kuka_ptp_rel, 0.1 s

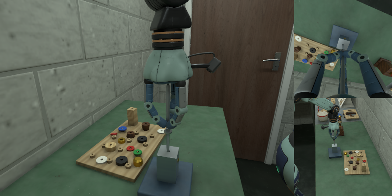R joints -48 16 108 -7 52 -44, 299 329 1028, -1 -1 -100, -9 100 -1, 1, tips 0 -9 146, 7 4 146, -7 5 146. Torso joints 285. Base. Camera 133 633 1190, 56 -77 -30, -82 -58 -2

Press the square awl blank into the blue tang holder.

PTP_REL {A1 0.05, A2 0.86, A3 0.70, A4 -0.16, A5 -1.56, A6 0.20}
GRIP(0.0)
